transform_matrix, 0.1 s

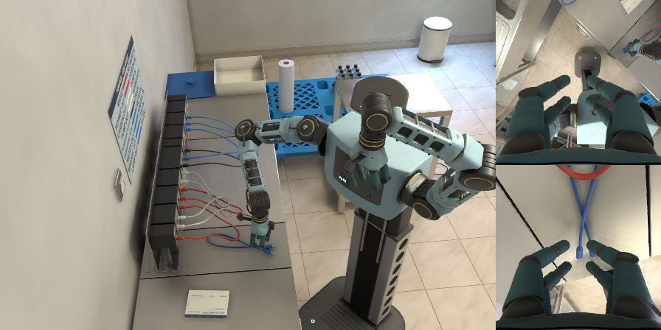R 342 -235 938, 0 0 -100, -87 -49 0, 23, tips 19 -19 131, 19 19 131, -19 19 131, -19 -19 131. L 317 156 1500, 0 0 -100, 0 -100 0, 22, tips 19 19 131, 19 -19 131, -19 -19 131, -19 19 132. Base. Camera 1054 618 2325, -46 -59 -67, -75 66 -6
right matrix: 0.494 -0.869 0.003 0.342 -0.869 -0.494 -0.003 -0.235 0.004 -0.001 -1.000 0.938; gripper: 0.023; thumb: 0.019 -0.019 0.131; index: 0.019 0.019 0.131; middle: -0.019 0.019 0.131; ring: -0.019 -0.019 0.131
left matrix: 1.000 0.003 -0.003 0.317 0.003 -1.000 -0.001 0.156 -0.003 0.001 -1.000 1.500; gripper: 0.022; thumb: 0.019 0.019 0.131; index: 0.019 -0.019 0.131; middle: -0.019 -0.019 0.131; ring: -0.019 0.019 0.132
base: 0.000 0.000 0.000

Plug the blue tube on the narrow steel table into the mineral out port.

right matrix: 0.490 -0.871 0.015 0.342 -0.871 -0.491 -0.028 -0.235 0.032 0.000 -0.999 0.934; gripper: 0.022; index: 0.019 0.020 0.131
left matrix: 1.000 0.003 -0.001 0.317 0.003 -1.000 -0.002 0.156 -0.001 0.002 -1.000 1.500; thumb: 0.019 0.019 0.132
